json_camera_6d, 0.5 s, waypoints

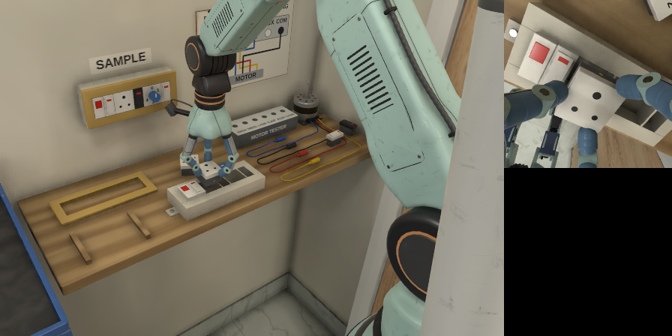R -93 -3 959, -7 82 56, 80 -30 53, 45, tips 0 -27 146, 30 17 146, -27 15 146. Base. Camera 1470, 5 -83 -56
{"arm": {"position": [-0.093, -0.003, 0.959], "rotation": [-0.600, -0.484, 0.637, 0.797, -0.297, 0.526], "gripper": 0.045, "thumb": [0.000, -0.027, 0.146], "index": [0.030, 0.017, 0.146], "middle": [-0.027, 0.015, 0.146]}, "base": [0.000, 0.000, 0.000]}

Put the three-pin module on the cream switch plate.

{"arm": {"position": [-0.093, 0.007, 0.964], "rotation": [-0.601, -0.484, 0.636, 0.796, -0.298, 0.526], "gripper": 0.031, "thumb": [0.000, -0.018, 0.143], "index": [0.010, 0.011, 0.139], "middle": [-0.007, 0.009, 0.139]}, "base": [0.000, 0.000, 0.000]}
